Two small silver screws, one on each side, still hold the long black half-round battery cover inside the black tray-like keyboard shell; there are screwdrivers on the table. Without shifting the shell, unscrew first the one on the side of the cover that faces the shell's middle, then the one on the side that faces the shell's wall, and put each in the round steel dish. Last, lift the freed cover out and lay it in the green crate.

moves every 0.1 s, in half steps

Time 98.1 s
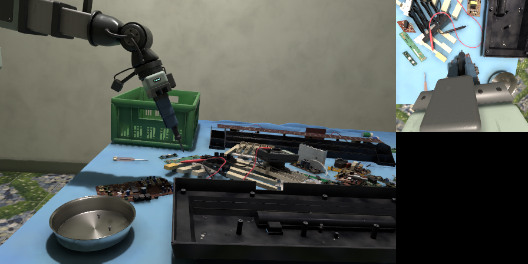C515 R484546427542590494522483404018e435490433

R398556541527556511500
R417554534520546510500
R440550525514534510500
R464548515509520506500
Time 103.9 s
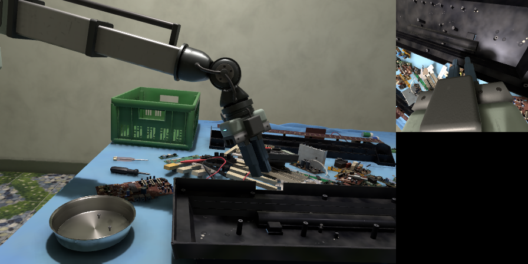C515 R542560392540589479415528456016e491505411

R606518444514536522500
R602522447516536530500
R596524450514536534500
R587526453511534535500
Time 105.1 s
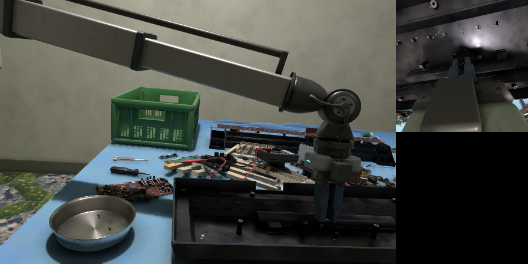C515 R571576378501598483400500493016e546515393

R500502500
R500512498
R500524500
R500526500
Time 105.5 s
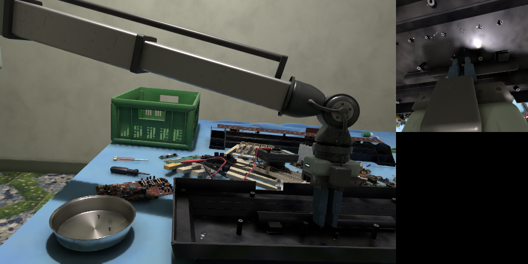C515 R571579378501598483400500493016e546517393

R500520500
R500510500
hold
R502500500500500500484
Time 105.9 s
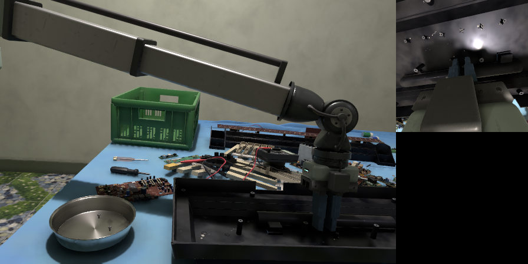C515 R571581378501598483400500493016e546519393

hold
hold
hold
R500500500
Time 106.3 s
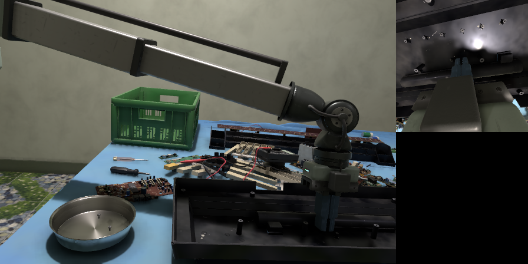C515 R571581377501598483400500493005e546519393

hold
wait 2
R500488500
R500476500
R500458500
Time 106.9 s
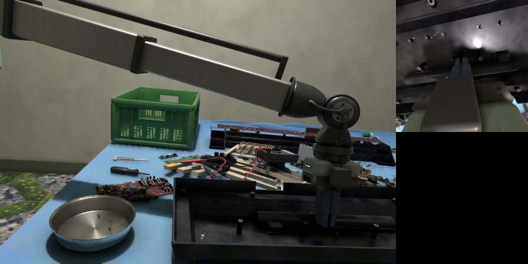C515 R571577377501598483400500493005e546517393

R496448499500500498500
R477438496496496491500
R452438493490490481500
R417450489484482468500
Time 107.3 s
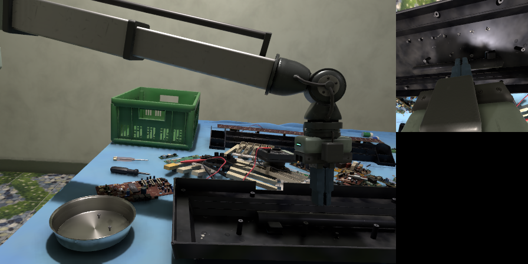C515 R564565376511597479401509488005e537507394

R390468486478476459500
R375478485475474462500
R367484484474476470500
R365490484479478486500
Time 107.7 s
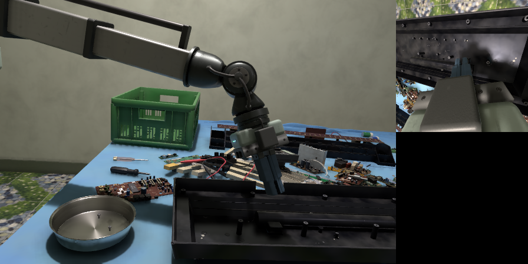C515 R538561373539586468410528468005e497506398

R361494485484480499500
R359498485485480507500
R359500487486480511500
R357500488486482513500
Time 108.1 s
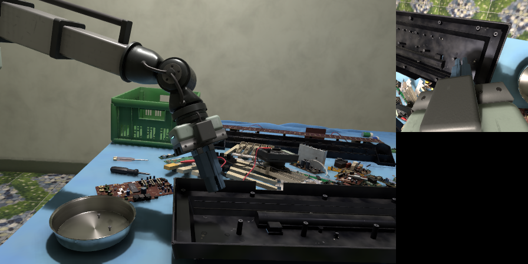C515 R509560370540585464414520452005e467506398

R359500485486482513500
R363502487488482510500
R372506487488482510500
R380508490487484508500
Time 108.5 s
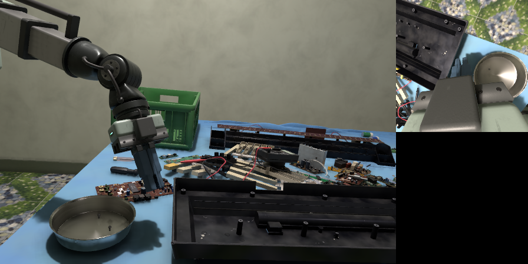C515 R482561367539584462421509440005e440506398

R384510489489484506500
R386512489489484504500
R394514489488486502500
R413524492490488502500
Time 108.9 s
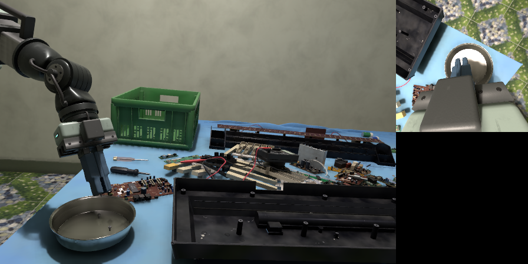C515 R459563365541581459427502431005e416508398

R438534493492492503500
R469538498
R488536500
R500522500500500500500
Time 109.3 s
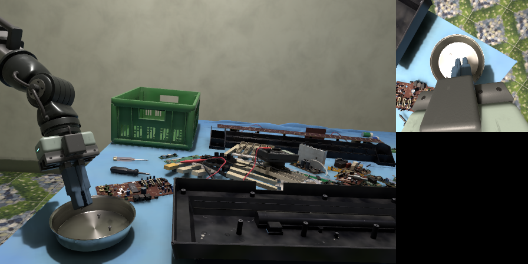C515 R453571364541581458429500429005e409514399

R500510500
hold
hold
R498512500
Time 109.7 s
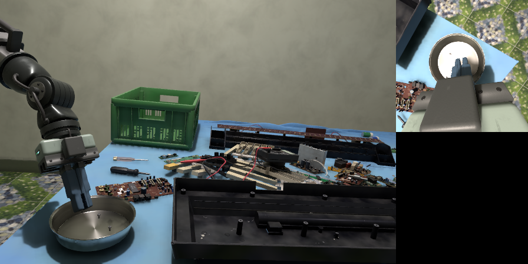C515 R453572364541581458429500429005e409515398

R496524501
R496528503
R496526503
R498522502
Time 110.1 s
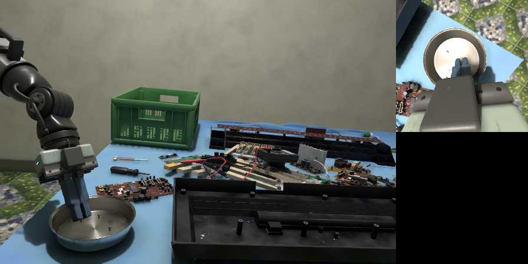C515 R452577365541581458429500429005e408520399

R500516500500500500510
R500510500
hold
hold
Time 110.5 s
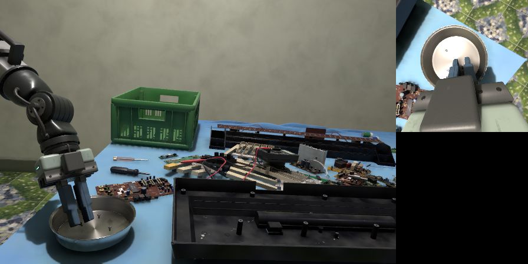C515 R452579365542581458429500429015e408522399

hold
hold
hold
R500478500
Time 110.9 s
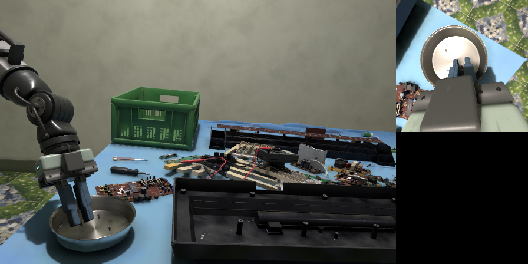C515 R452579365541581458429500429015e408522399

R504456499502500500510
R517438503504502499500
R536434508509504496500
R574442517519506492500
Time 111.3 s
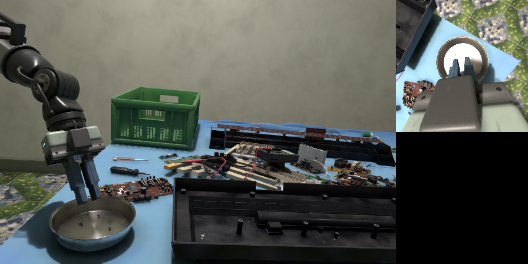C515 R457566366542582462428504431017e411512398

R608458523527510491500
R629472527533512490500
R635478528535512489500
R635484528537512489500
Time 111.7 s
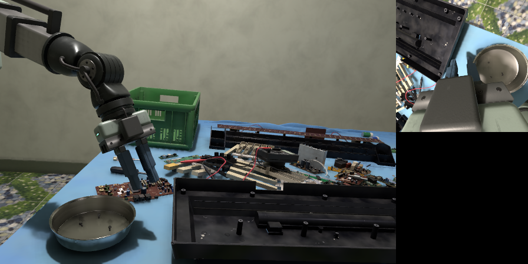C515 R480560371544586475424522439025e432505394

R634490530539512489500
R636494530539512489500
R638498529541512488500
R638500531541512488500
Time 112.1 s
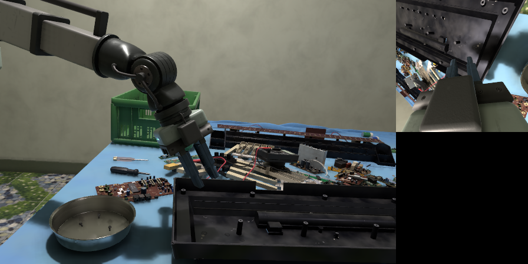C515 R512559378550586498421545458025e457504389

R634500530539512491500
R636502530540512497500
R631504529542510505500
R622510530544508520500
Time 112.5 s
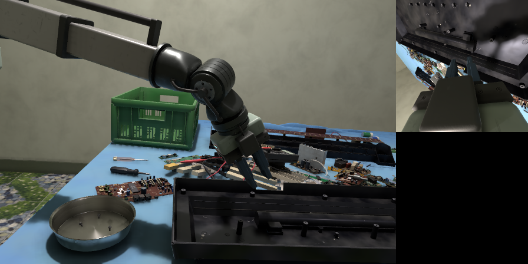C515 R539560385550585519418553479025e484506383

R611514530545504534500
R595518527543502545500
R588520526540500554500
R580518524539498556500
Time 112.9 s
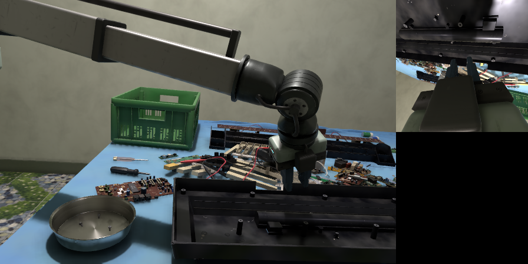C515 R559563391520587544404526493025e519508374

R571520521535496555500
R552532515526498542500
R532544510517498527500
R513542504508498513500
